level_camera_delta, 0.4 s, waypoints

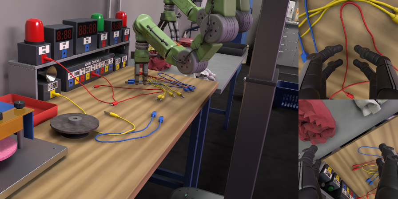R 122 272 1912, 0 100 0, 62 0 -78, 126, tips 18 -74 147, 18 74 147, -18 74 147, -18 -74 147. L -2 418 1489, 4 100 1, 8 1 -100, 23, tips 18 20 147, 18 -20 147, -18 -20 147, -18 20 147. Base. Camera 461, 3 32 95, 100 -9 0

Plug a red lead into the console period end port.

R500500500i500500500 L488480499500499500501t500500500i500500500m500500500r500500500 B500500500
